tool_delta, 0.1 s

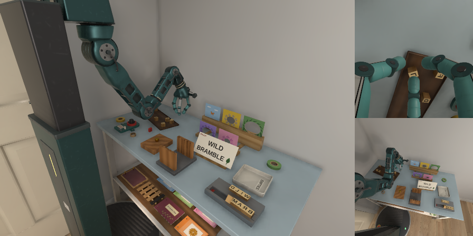R 23 442 1038, -7 99 -10, -93 -11 -35, 29, tips 0 -23 152, 19 11 152, -20 11 152. Camera 538, 1 42 91, 100 -2 0

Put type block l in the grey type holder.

R464521521505498480499t500500500i500500500m499500500
